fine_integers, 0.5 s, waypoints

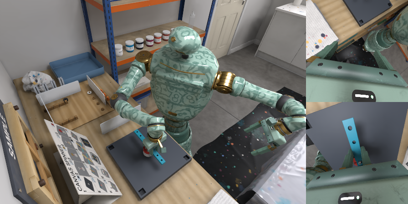R 488 6 106, -1 0 -100, 87 -50 -1, 23. L 361 411 274, 15 -54 -83, -96 -27 1, 110. Base. Camera 977 171 934, -68 -26 -68, -39 92 4
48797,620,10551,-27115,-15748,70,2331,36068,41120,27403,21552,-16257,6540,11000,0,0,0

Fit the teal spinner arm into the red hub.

48751,614,10076,-27122,-15772,62,1603,36067,41123,27402,21552,-16259,6544,11000,-2,0,-1
